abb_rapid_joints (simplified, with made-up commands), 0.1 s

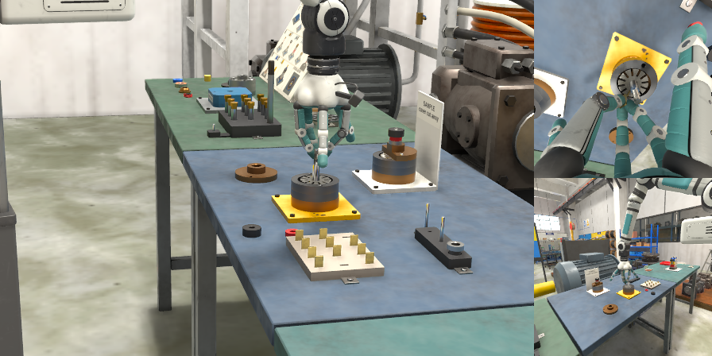R joints 1 55 105 0 19 -138, 546 -11 109, 0 0 -100, -73 69 0, 3, tips 0 -8 146, 107 -34 135, 6 7 148, -7 7 148, -102 -33 138. Torso joints 913. Base. Camera -222 -1446 542, 40 87 -29, 91 -41 2
MoveAbsJ [1.4,55.2,105.3,-0.1,19.4,-138.0], v10, fine, tool0;
g_MoveTo 2.7;
Set_thumb [0.0,-8.5,146.2];
Set_index [107.0,-34.4,134.6];
Set_middle [6.2,7.3,147.6];
Set_ring [-6.8,7.5,147.6];
Set_little [-101.9,-33.4,137.6];
Set_torso [913.3];
Set_base [0.0,0.0,0.0];

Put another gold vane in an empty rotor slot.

MoveAbsJ [1.3,56.5,104.7,-0.2,18.3,-137.8], v100, fine, tool0;
g_MoveTo 0.5;
Set_thumb [0.0,-5.7,144.7];
Set_index [106.8,-34.2,134.8];
Set_middle [2.4,3.8,144.3];
Set_ring [-3.0,4.0,144.9];
Set_little [-101.8,-33.5,137.7];
